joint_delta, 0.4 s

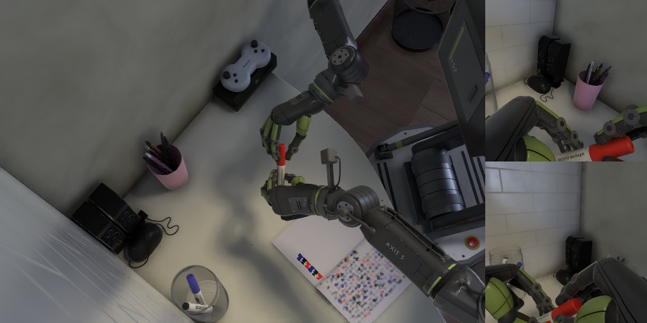R joints 78 21 -75 117 -155 73 -71, 491 99 205, 27 64 -72, 95 -8 29, 9, tips 14 40 125, 22 63 127, 4 64 127, -12 73 122, -27 75 110. L joints 111 61 -114 120 60 -33 106, 511 138 171, 13 -70 -70, -98 -21 2, 9, tips 9 -29 125, 28 -50 125, 9 -56 125, -10 -38 58, -21 -41 53. Torso joints 286. Camera 531 564 1259, 4 -40 -91, -99 12 -10

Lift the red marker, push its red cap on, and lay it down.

R494492494493491496503491t500516494i499492498m500491496 L502499502503501501502491t509467487i491515493m496517491r500500500l500500501
